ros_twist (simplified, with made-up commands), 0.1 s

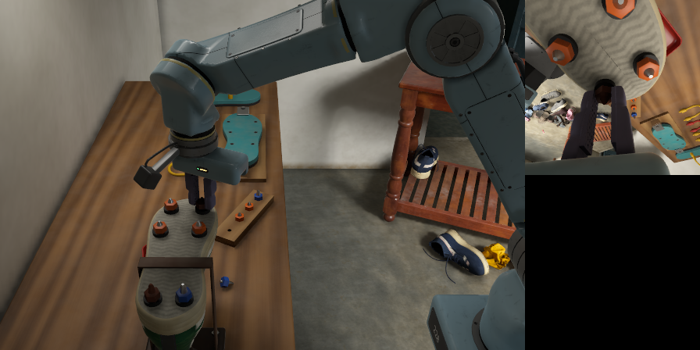R 588 -83 208, 1 -1 -100, 92 -40 1, 16. Camera 491 570 681, 0 -83 -55, -100 0 1

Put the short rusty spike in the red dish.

twist: {linear: {x: -0.005, y: 0.005, z: 0.005}, angular: {x: 0.01, y: 0.00, z: 0.26}}
gripper: {position: 0.000}
